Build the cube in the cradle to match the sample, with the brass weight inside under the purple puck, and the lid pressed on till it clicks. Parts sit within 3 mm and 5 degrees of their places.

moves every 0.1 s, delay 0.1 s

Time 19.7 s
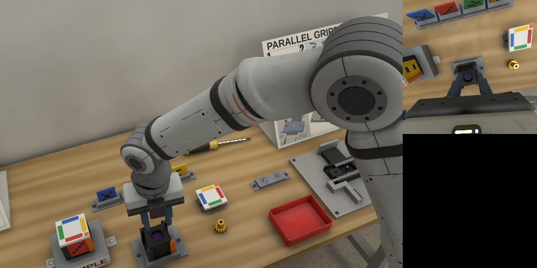C544 R476675367500600500597500523031e541559336

R507497544500539500500
R507499542500541500500
R506500541500541500500
R506500541501541500500
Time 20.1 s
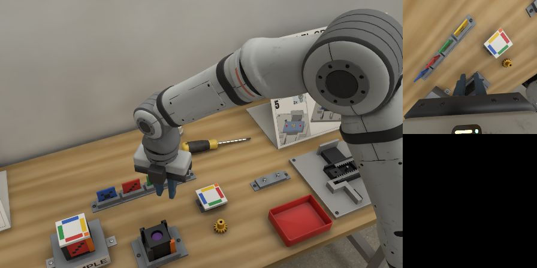C544 R479674386500600499594500465019e542561344

R506500542501541500500
R507503543501539500500
R507505543501536500500
R505507532500526500500
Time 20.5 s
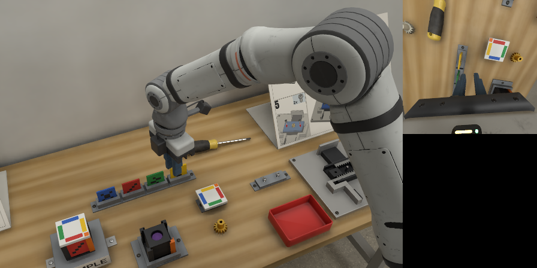C544 R482675405500600500557500418019e541564353

R503508519500515500500
R501507508501507500500
R501505502
R500502500
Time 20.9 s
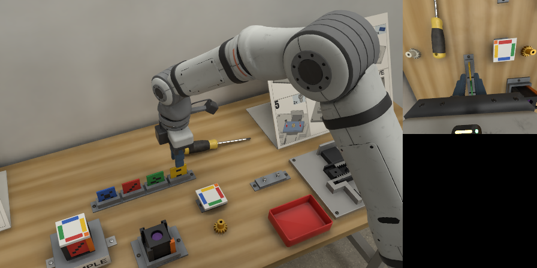C544 R484678412500600500539500408019e540568359

hold
R500500500
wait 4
R501508500
R501515500
